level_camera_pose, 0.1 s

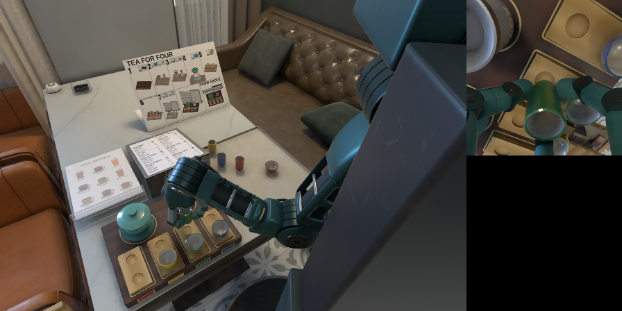R -118 623 412, 1 100 1, 51 0 -86, 27, tips 0 -21 152, 19 11 152, -20 12 152. Base. Camera 726, 1 69 72, 100 -2 0
R470656353501600501551500414027t500500500i500500500m500500500 B500500500

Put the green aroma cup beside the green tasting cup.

R469662351500600500554500416013t500509496i488494495m511493495
